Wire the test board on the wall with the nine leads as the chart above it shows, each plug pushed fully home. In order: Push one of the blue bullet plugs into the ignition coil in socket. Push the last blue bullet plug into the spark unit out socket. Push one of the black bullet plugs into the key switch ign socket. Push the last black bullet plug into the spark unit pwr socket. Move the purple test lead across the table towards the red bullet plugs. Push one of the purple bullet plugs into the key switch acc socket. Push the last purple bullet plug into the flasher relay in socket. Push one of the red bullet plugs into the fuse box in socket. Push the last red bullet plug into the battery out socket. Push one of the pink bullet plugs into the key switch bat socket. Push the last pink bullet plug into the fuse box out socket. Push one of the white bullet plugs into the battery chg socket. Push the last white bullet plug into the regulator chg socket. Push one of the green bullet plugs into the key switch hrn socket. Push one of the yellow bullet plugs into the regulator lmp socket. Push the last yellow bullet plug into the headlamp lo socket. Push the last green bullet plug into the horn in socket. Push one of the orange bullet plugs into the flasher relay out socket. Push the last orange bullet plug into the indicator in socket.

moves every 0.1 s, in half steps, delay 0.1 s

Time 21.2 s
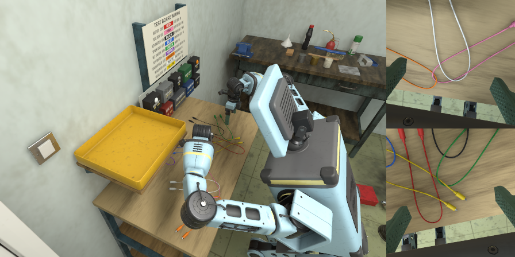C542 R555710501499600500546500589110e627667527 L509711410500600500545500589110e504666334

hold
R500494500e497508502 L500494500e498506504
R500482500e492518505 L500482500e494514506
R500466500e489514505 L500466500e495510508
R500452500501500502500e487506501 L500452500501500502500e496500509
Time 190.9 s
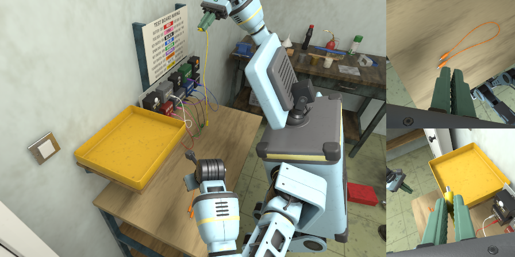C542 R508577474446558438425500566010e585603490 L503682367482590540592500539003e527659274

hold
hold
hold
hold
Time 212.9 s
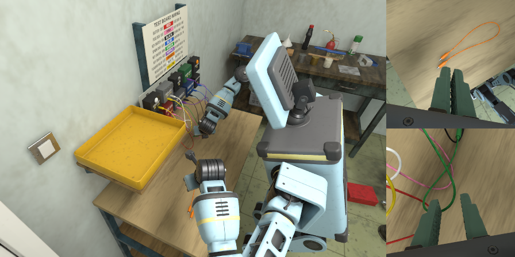C542 R513724482491579561599500514027e564642499 L503682367482590540592500539003e527658274

R538490530500502500500
R546492561494512499500e543484553
R541502588489522498504e553494566
R525512603486528500500e555508565
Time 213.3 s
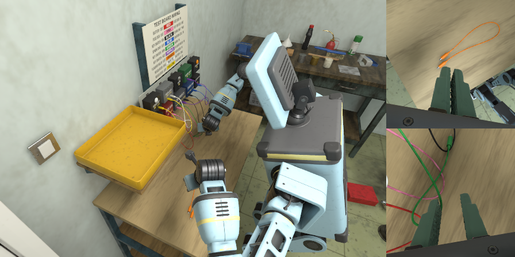C542 R521722491495580559600500509027e572640509 L503682367482590541592500539003e527658274

R508522606486532500500e546520554
R484532598488528500500e523534533
R463538583491520501500e500538512
R456536558494510502500
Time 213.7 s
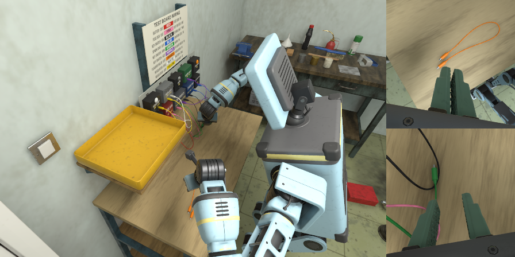C542 R521728513506586551599500488031e578646516 L503682367482590540592500539003e527659274

R462528534
R477514512
hold
R497500499
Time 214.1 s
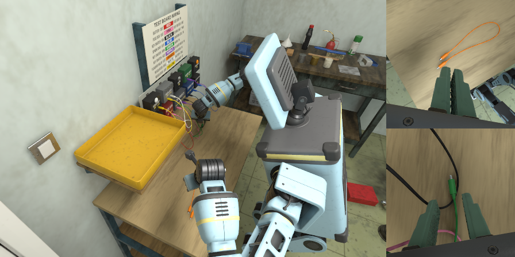C542 R514733519508587549599500485031e576650515 L503682367482590540592500539003e527659274

hold
hold
R503514505504504500490e496520500
R506530513507508500500e494536502
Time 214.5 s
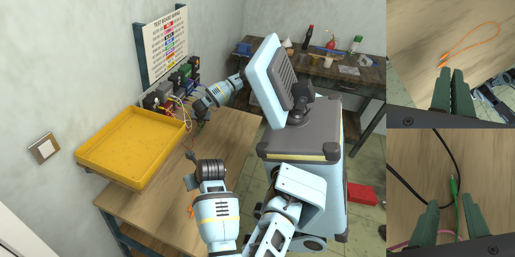C542 R514733519507587549599500485031e576650515 L503682367482590540592500539003e527659274

R509542518506508498500e497538502
R507542522e499532503
R505536518502502499500e497524499
R503528517e500514500
